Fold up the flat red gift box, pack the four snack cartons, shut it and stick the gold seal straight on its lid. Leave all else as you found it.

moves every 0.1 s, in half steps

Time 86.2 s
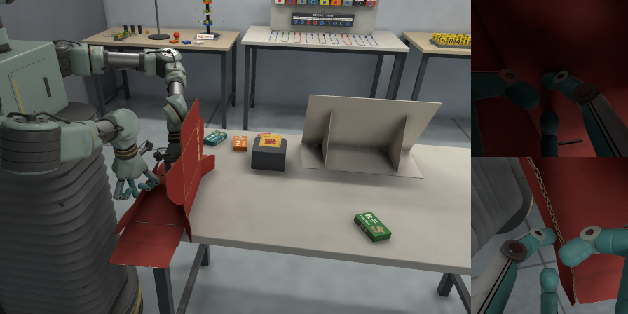C530 R433656462501599515552512416010t500499647i517509608m483509609e412577390 L460669487505592460400507505010t500499645i516491608m483490609e442592575

R538510492521560507500
R535512493520564510500t500501499
R533518494521560513500
R528522494521554513500t500502498
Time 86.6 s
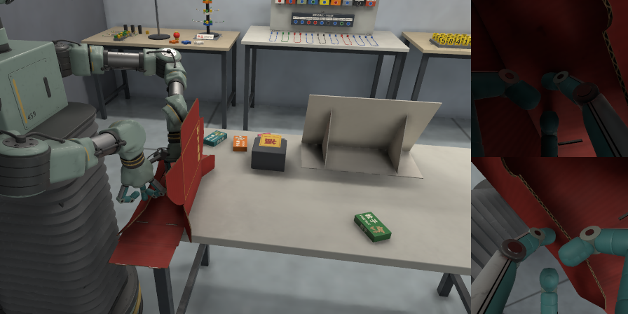C530 R438658461502597525523524406010t500499647i517509608m483509609e408584385 L460669487505592460400507504010t500499645i516491608m483490609e442592575

R522524494514536508500
R515524495
R512526496503506499500t500503499 Lt500526511
R514532497
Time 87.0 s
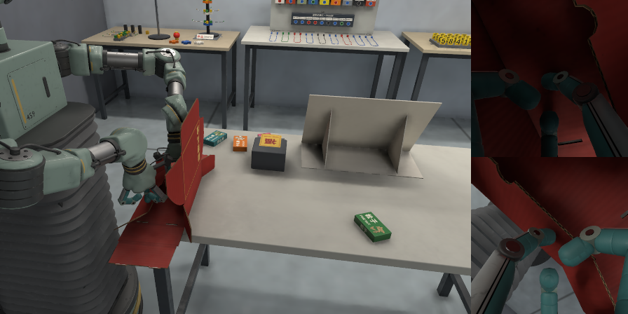C530 R440660461503595532507531405010t500499646i517509608m483509609e406589382 L460669487505592460400508504011t500498645i516491608m483490609e442592575

R515538495
R516544494t500503500 Lt500527511
hold
R516542492t500503501 Lt500528511
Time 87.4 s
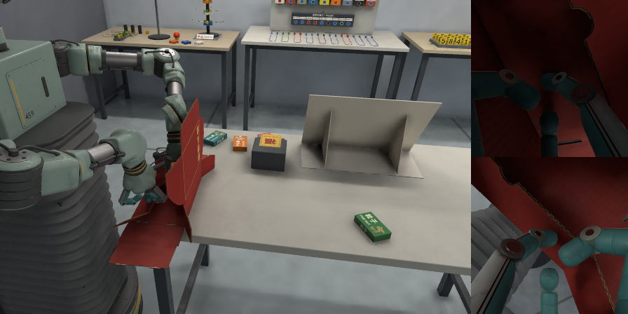C530 R440661462504594533507532406010t500501645i517509608m483509609e406590382 L459669487505592460400508504011t500497645i516491608m483490609e442592575

hold
Lt500529511
Rt500501502
Rt500500503
Lt500530511
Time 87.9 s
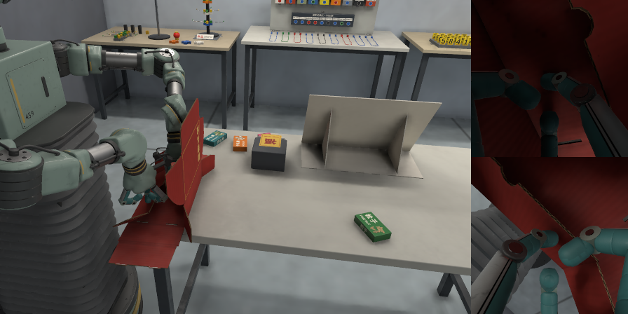C530 R440661462504594533507532406011t500502645i517509608m483509609e406590383 L459668487506592460400508504011t500497645i516491608m483490609e442592575

Rt500499503
hold
Rt500498503 Lt500531511
hold
Rt500497503 Lt500532511
Rt500497503
hold
Rt500496503 Lt500532511
hold
Rt500496504
Lt500531510
Rt500496504
